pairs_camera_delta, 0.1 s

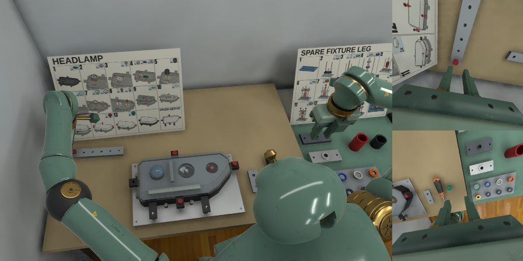R 365 11 856, -4 56 83, 99 -10 11, 32. L -415 50 959, -22 58 79, 11 82 -57, 24. Base. Camera 902, 4 -57 -82

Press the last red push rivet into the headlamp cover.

R: position x=+0 y=+0 z=+0 | L: position x=+0 y=+6 z=+19 grip=+4 | base forward=+0 left=+0 turn_left=+0.0
